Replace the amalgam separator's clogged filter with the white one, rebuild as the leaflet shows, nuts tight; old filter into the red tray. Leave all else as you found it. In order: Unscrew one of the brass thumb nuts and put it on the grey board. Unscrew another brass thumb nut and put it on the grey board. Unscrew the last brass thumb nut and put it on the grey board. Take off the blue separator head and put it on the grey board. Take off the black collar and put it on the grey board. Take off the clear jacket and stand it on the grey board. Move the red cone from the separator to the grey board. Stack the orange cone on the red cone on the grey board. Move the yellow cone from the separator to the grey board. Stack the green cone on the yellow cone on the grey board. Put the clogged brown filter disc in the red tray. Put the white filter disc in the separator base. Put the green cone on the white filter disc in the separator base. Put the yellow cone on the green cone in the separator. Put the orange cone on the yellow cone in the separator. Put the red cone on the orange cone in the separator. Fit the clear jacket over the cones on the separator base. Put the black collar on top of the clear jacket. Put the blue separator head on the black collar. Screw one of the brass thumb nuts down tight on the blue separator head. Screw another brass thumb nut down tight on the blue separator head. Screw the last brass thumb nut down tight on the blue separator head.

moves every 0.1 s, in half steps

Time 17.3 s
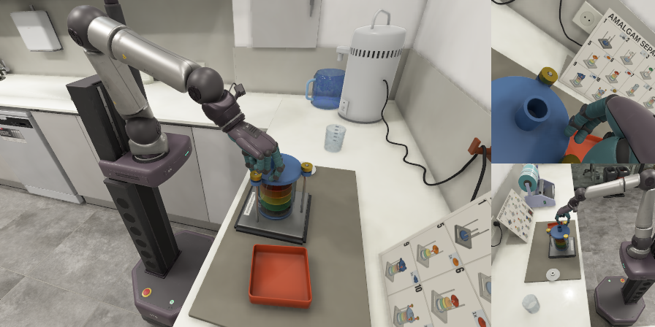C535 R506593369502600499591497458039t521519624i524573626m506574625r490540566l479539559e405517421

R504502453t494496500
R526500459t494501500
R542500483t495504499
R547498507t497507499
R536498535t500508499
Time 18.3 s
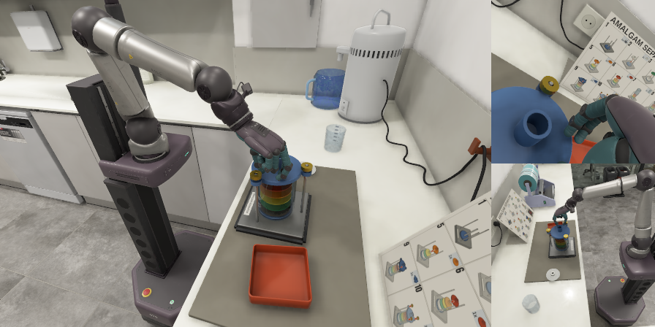C535 R510593371502600499591497459031t519527624i524573626m506574625r490540566l479539559e407517421

R460500470t499489501
R479500454t496491501
R504500453t495497500
R526500462t496501500e516520455
R542500486e525516463
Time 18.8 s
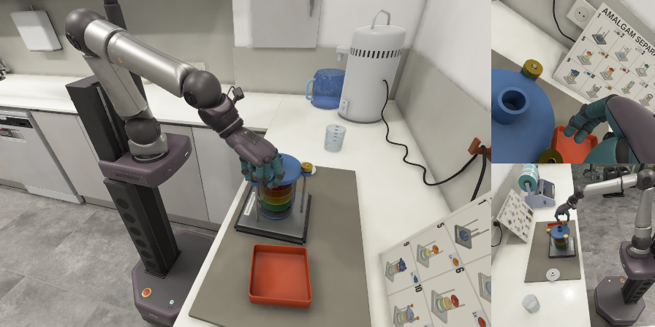C535 R505593364502600499591498458045t516514625i524573626m506574625r490540566l479539559e406519416

R547500510t499504500
R535498536t501504500
R514498553t504503500
R488500556t506500500
R463500545t505495500
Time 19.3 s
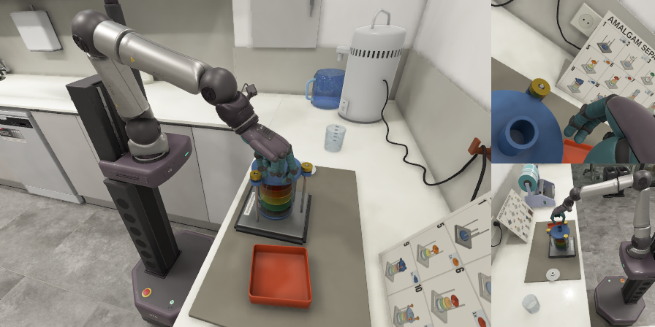C535 R513593368502600499591498459033t515525624i524573626m506574625r490540566l479539559e409519417

R448500516t502493501
R447500490t500494500
R457500486t499496500
R467500492t498498500
R479500503t498501500
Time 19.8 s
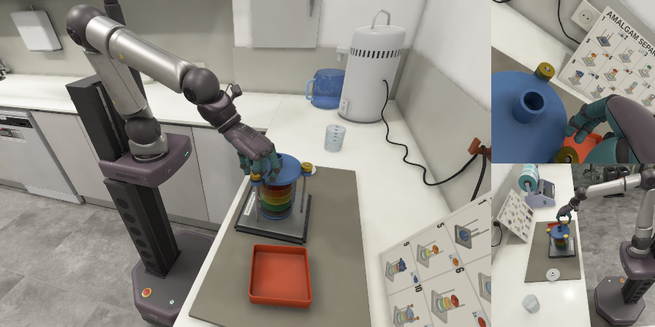C535 R504593369502600499591497458042t517517624i524573626m506574625r490540566l479539559e404516422

Rt498503500
hold
hold
hold
Rt500505500i500493499m500495500
R499498501500498500500
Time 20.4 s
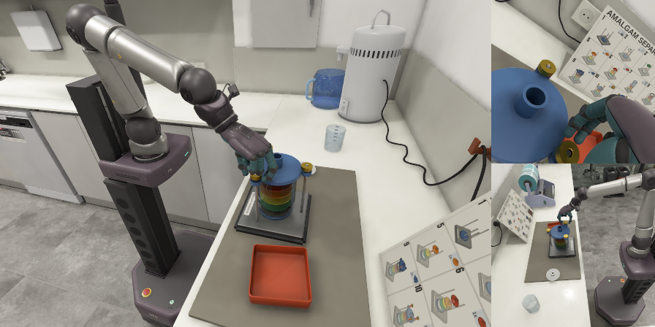C535 R502593369502600499591498458034t515521624i524570625m506571625r490540566l479539559e403516423

Ri500493500m500495500
R499498501500500500500t500504500i500495500m500495500
Rt500504500i500495500m500495500
Rt500504500i500494500m500495500
Rt500499500i499500500m500495500
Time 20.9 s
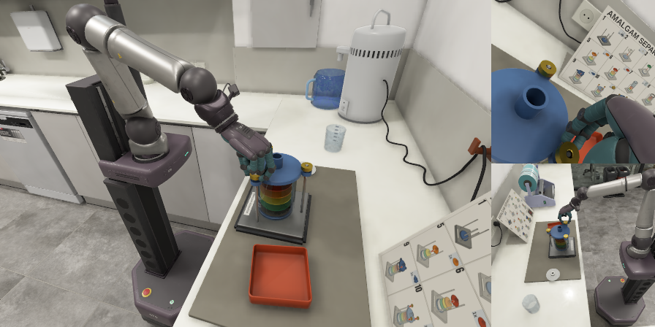C535 R503593369502600499591498458023t515525625i524563626m506564626r490540566l479539559e403516423

R497500500500494500500t500502499i499498499m500499499
R496500502500466500500t500508498i499496498m500497498r500500499l500500499
R496500502500432500500t501513497i499493498m500496498r500500497l500500497e460540403
R496498499500408500500t501511498
R497498497501402499500r500500497l501500497
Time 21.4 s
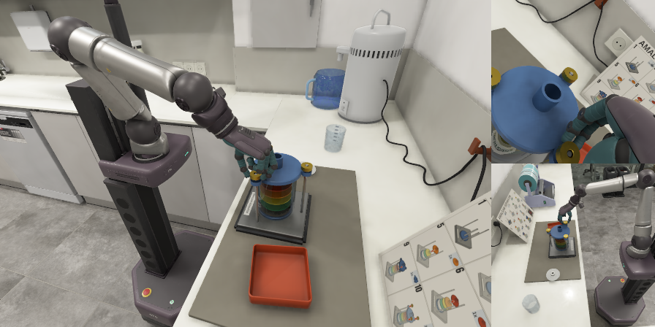C535 R503593370502600500600498497021t515527624i524563625m507564625r490540563l479539557e398521410

R499498499500414497500t501511498i499493498m499494498r500500497
R497498500501434499500t501512497i499492498r500500497l501501498
R497494500500460500500t501513496i499491497m500493497r500500497l500500498
R497492500r500500497l500500498
R499492501t500513497l500500498
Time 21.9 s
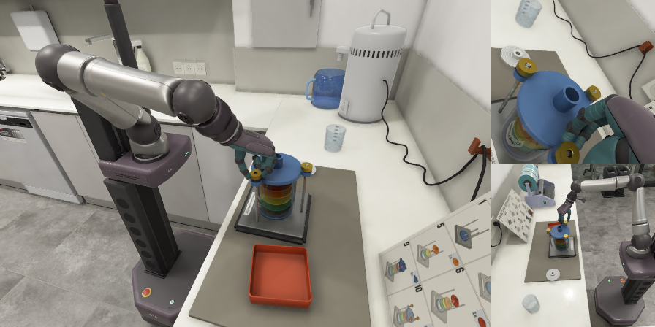C535 R503592369502600501594498535021t516527624i524563625m507563625r491540559l479540553e397533394

Ri498492498r500501498l500501498
Rt500511497i498493498m499495498
Rt500509498i499494499m499496499l500501499
Rr499501499l500501499
hold
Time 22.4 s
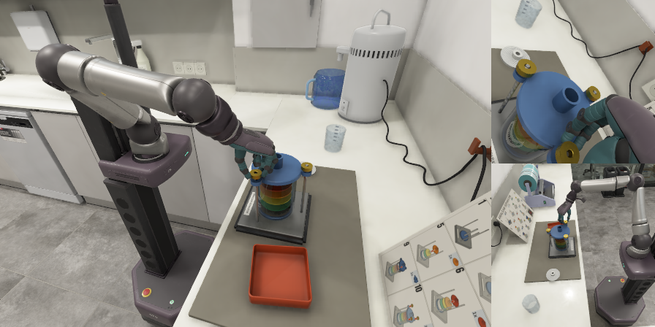C535 R503592369502600501594498535021t515527624i524563626m506564625r490541557l479541551e397533394

Rr499501499
hold
R497498503
Rr500502499
hold
R499498501
hold
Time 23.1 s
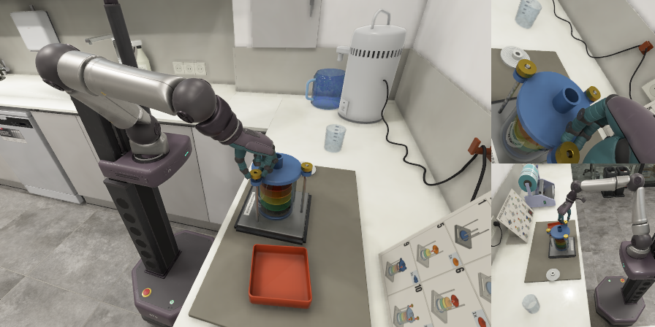C535 R503592370502600501594498535021t515527624i524563626m506564625r490543556l478542551e397533394

hold
R499486501
R499470501
R497446500500502500500
R493428496500506500500
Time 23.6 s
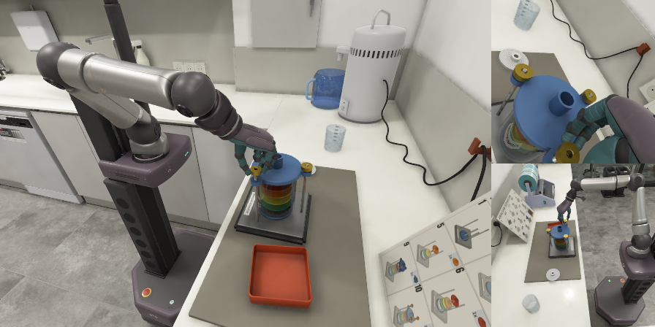C535 R503588369502600501594498535021t515527624i524563626m506563625r490543556l478542551e398532395

R484424485499518499500t501511498i498493498m500495498
R474432472500532500500t501513497m500494498
R467456462500542500500t501514496i498492497m500494497
R465482458500546500500
R465522458500546500500t501512497i499493498m500495498
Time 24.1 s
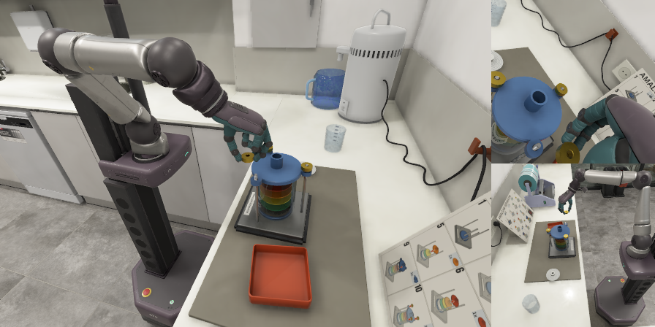C535 R498576363502600500599498512021t515527624i523562625m506563625r490543556l478542551e395525404

R465560461500542500500t500510498i499494499m500497499
R473596468500534500500e483500507
R479618476499526499500i499494498
R486630485499518499500t501511497m500495498
R490634491500512500500t501513496i499493497
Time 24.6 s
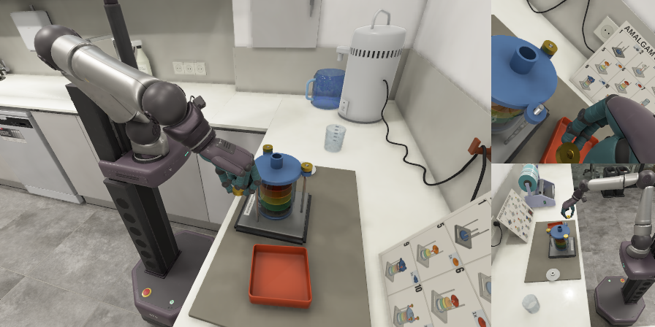C535 R492596356503600500599497487021t514527624i524562626m506563625r490543556l478542551e392525405

R493636496500508500500t502514496i499492497m500494498
R496634499
R497630500i499492498
R499620501t501514497
R497598503
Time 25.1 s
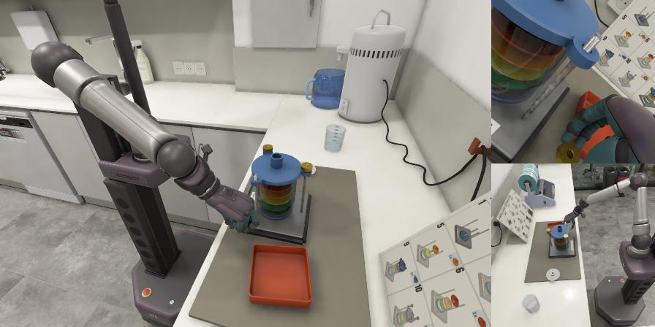C535 R492625355503600500599497483021t515527624i524562625m506563625r490543556l478542551e395533394

R497574503
R497548503
R499534501t501512497i499493498m500495498
R499518501t500509497i499494498m500496498
hold
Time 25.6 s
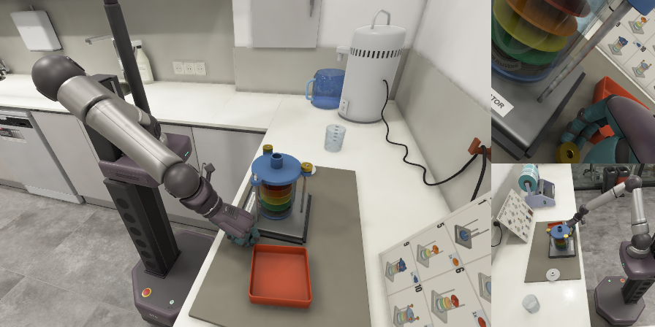C535 R492637355503600500599497483021t515527624i524562625m506563625r490543556l478542551e396537389

Rt501510497
Rt502512497
Rt502514497i498493498m500495498
hold
R497502503
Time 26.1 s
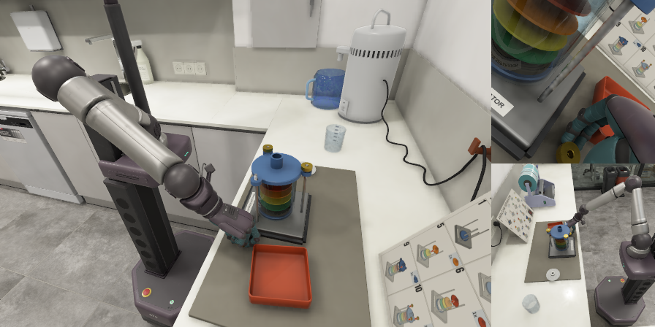C535 R492637355503600500599497483021t515527624i524562625m506563625r490543556l478542551e397537389

R497504503
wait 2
R499502501t501507499i500496499m500497499
R499498501t500499500i500499500m500499500
Rt500498500i500502500m500502500
R497494503t500496500i499504500m500504500
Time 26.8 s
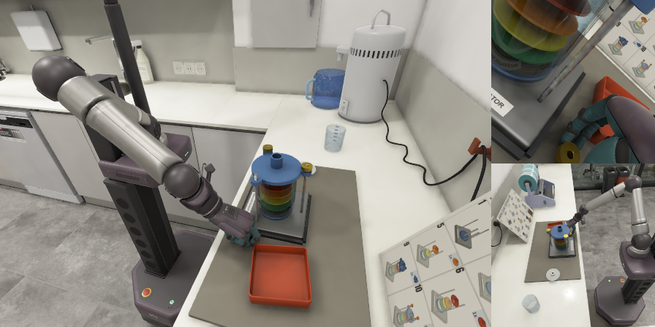C535 R492637355503600500599497483024t514525624i524564626m506564625r490543556l478542551e397537389

R497476503t500493500i500511500m500510500r500499502l500499501
R500452503i500510500r500496503l501497503
R500420503t500498500i500506500r500499505l500498505
R500396503r500499504
R503376503500504500500t501501500r500501505l500500502
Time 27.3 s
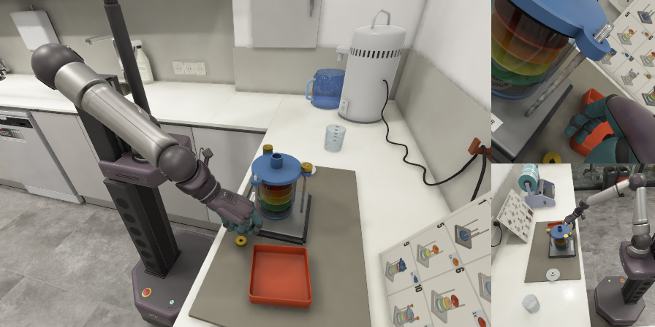C535 R492626355503600500599497483039t514520624i523574626m506574625r490541561l478539555e395532394

R507366507500506500500l501500502e494454561
R516364512500510500500r500500503
R525366517500514500500r500500502l501500502
R540372522500522500500l500500502
R553380528500528500500r500499501
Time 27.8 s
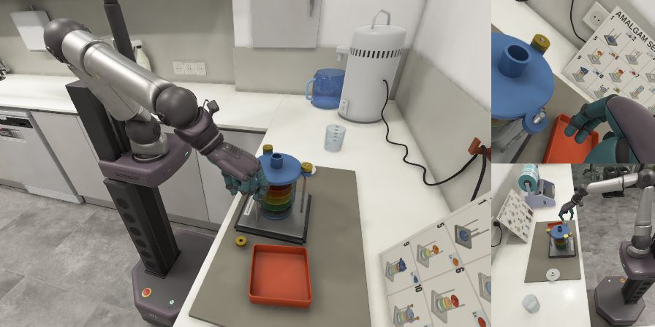C535 R497594358503600499596497473039t515520624i523574626m506574625r490541565l479539558e397522409

R567394536500536500500r500499501l500500502
R578410542500542500500
R583430545500546500500
R585448546500546500500
R585466546499548499500
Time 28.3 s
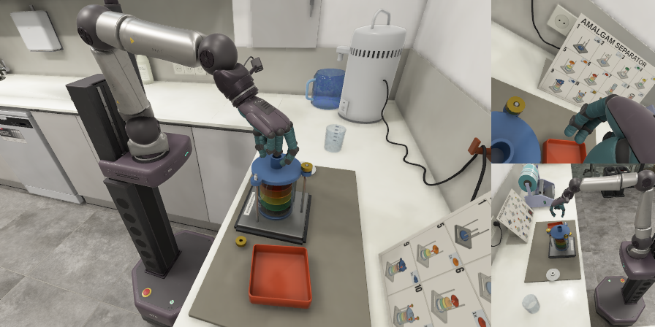C535 R515577367502600499583498444039t515520624i523574626m506574625r490540566l479539560e410517422

R585480546499548499500
R586496547499548499500
R583512545500546500500
R570544538500540500500e576524490
R551572530500530500500e563524489
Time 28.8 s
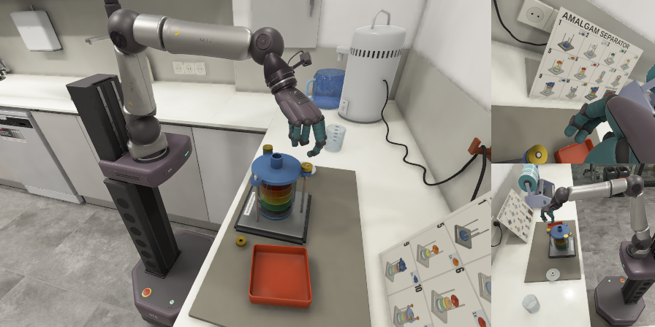C535 R533580376501600498559498419039t515520624i523574626m506574625r490540566l479539560e427520423

R528580517e541518491
R509570508e524512494
R500548503500502497500e511506494
R497534500
R497518500
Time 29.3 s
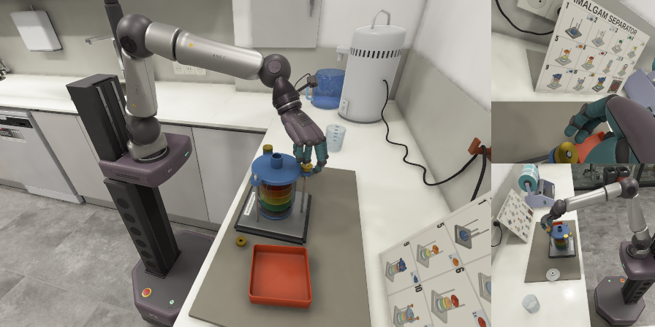C535 R535593378502600498555497416039t515520624i523574626m506574625r490540566l479539560e432522421

R497508500500500500500
hold
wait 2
Rt500504500i500495500m500496500
R497500500500498500500
Rt500504500i500494500m500496500
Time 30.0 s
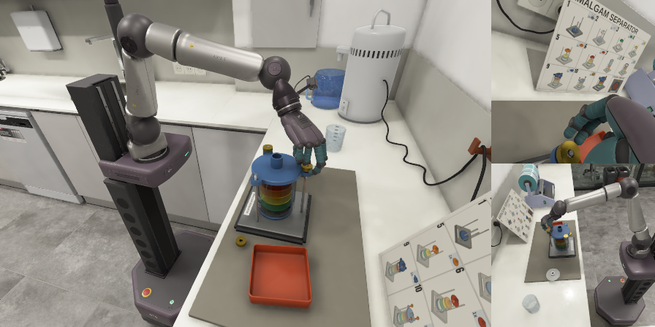C535 R535594378501600498555497417033t515523624i523570626m506571625r490540566l479539560e433522421

R497500500500500500500t500503500i500494500m500496500
Rt500503500i500494499m500496500
Rt500503500i500494499m500496500
R497498500t500503500i500499500m500496500
R497498500500494500500t500504500m500496500
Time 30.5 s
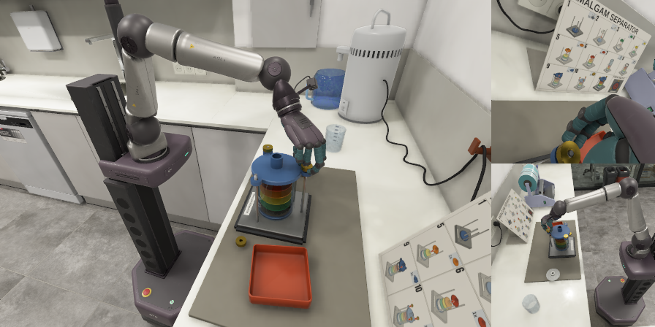C535 R535594377501600498555497417024t515526624i524564625m506566625r490540566l479539560e433522421

R497498500500460500500t500503499i500498499m500499499l500500499
R497500500500420500500t500508498i499494498m500497498r500500498l501500498
R496500499500394500500t500511497i499493498m500495498r500500497l501500497
R496498499501386499500t501511497m500494498r500500497e442544384
R497496497501398499500t501512497i499492498m500493498r500500497l501500497
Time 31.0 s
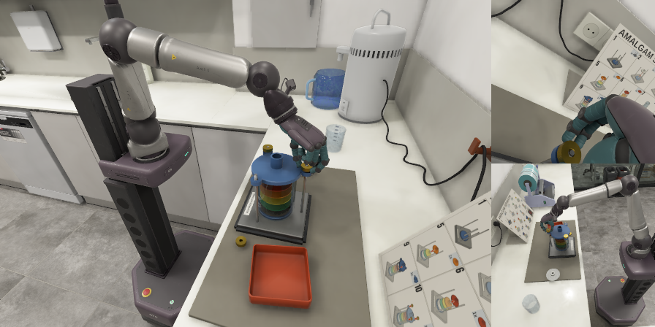C535 R535594378501600499591498458021t515528624i524564625m506565625r490540563l479539557e424525410

R497496497500416497500t501514496r500500497
R499496499500444497500r500500497l501500498
R497496500500470497500r500500497l500500498
Rl500500498
Rr500501497l500501498
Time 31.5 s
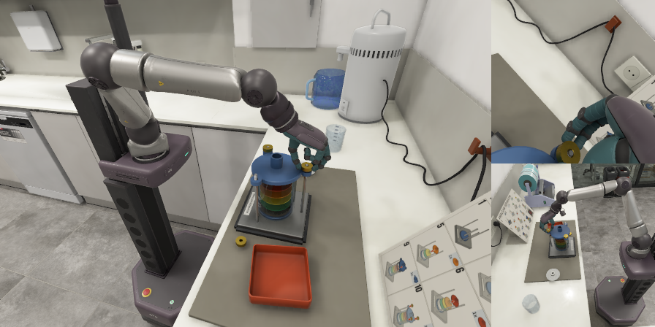C535 R535594377503600499600497497020t516528624i524563625m506564625r490540559l479539554e420533395

hold
Rt499513497
Rt500506499i499497499m500497499r500500501
Rt500499500i500501500m500501500r500499501l500499501
R504498501t500498500i500503500m500503500
R511498499t500496500i500504500m500505500
R521500489t499493500i500508500m500507500r500500502l500500502
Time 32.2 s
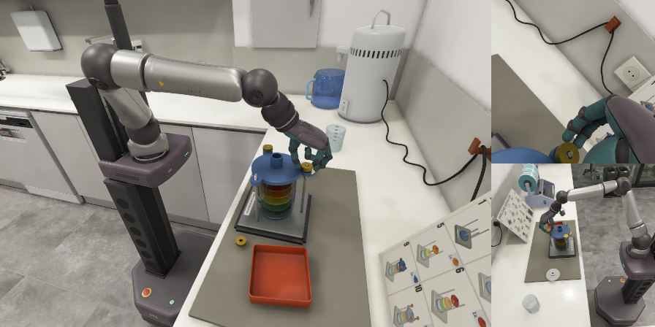C535 R536594377503600500600497497028t516524624i524566625m506568625r491540558l479539553e421534395

R524498473t499494499i500507500m500506500r500500503
R532500470t498497499r500499503l500501504
R541500478t497501499r500500502l500500503
R544500505t498504500r500500502l500500503
R540498530500500500500t499506500r500500502
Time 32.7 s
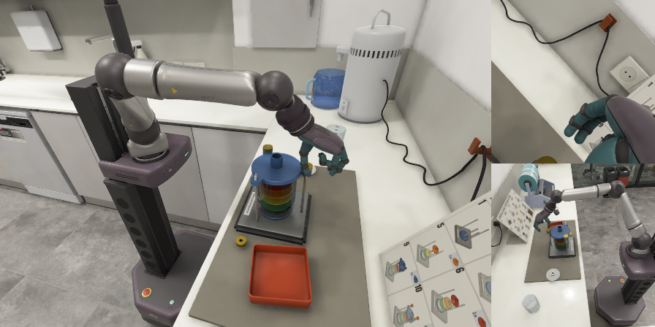C535 R543594373503600500600497497044t512514624i524573625m506573625r491539562l478539558e429539392

R520498547t502506500l500500502e515496510
R496498555t505506500r499500502
R470498548t508502501
R451500528t508496502r500501501
R446500497t505493502r500501501l501500500
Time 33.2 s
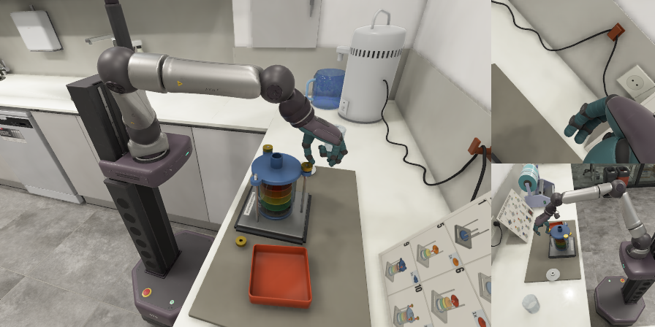C535 R543593382503600500600497497032t517526624i524573625m506573625r490539565l478539559e427535396

R455500473t501492501r500501501
R476500457t499494500
R500500452t496495500
R525500460t495498500
R540500476t494502500
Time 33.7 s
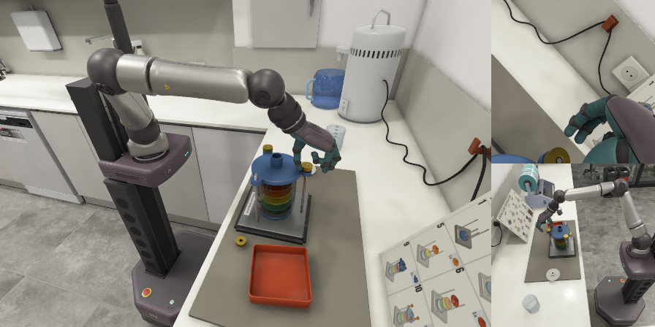C535 R539593375503600500600497497044t519514625i524573625m506573625r490540566l479539560e425537393

R544500505t495505500
R541498529t498507500
R520498547t501507500
R496498555t505506500
R470498549t508503500
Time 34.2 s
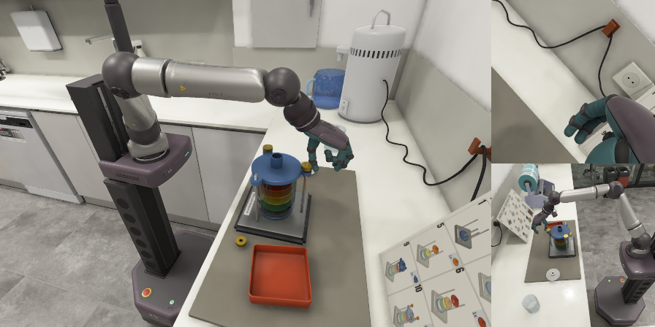C535 R546593377503600500600497497033t508525623i524573625m506573625r490540566l479539560e430537394

R452500530t509496501
R448502499t506491501e457486497
R455500473t502490501
R476500457t499491501
R499500451t496493500
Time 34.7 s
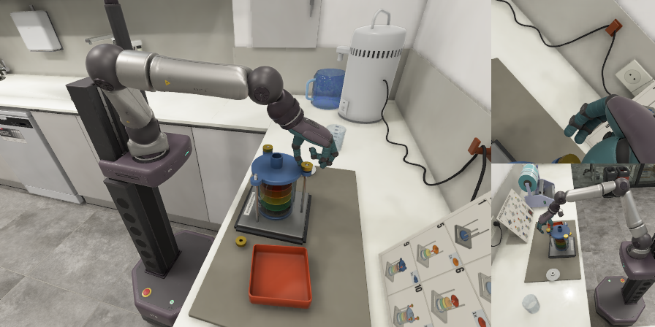C535 R538593379503600500600497497038t521520624i524573625m506573625r490540566l479539560e423534395

R523500462t494496500
R541500478t494501500
R544498505t495504500
R540498527t498507500
R520498547t501508500
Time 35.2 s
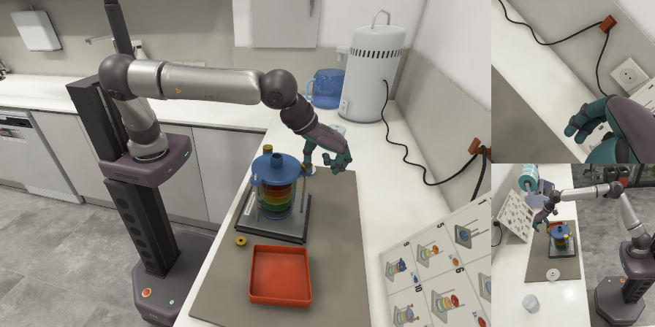C535 R544593373503600500600497497046t511513624i524573625m506573625r490540566l479539560e430539393

R496498555t505507500
R472498550t509504500
R451500531t510497501
R446502500t507492501
R455500473t503491501
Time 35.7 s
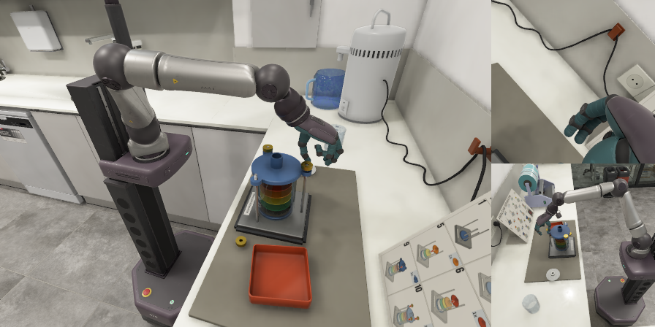C535 R541593381503600499600497497033t519525624i524573625m506573625r490540566l479539560e425534396

R476500457t499492501
R499500451t496493501
R523500462t495497500e527532476
R540500479t496501500
R544498507t497503500
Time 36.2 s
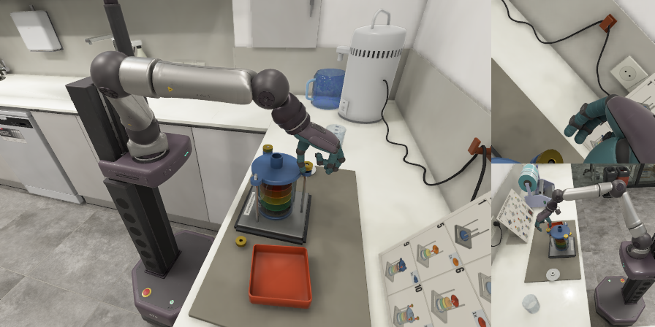C535 R541593373503600500600497497045t515514624i524573625m506573625r490540566l479539560e427538392

R539498529t500505500
R518498546
R495498554t504503500
R467498546t505499501
R450500526t505495501
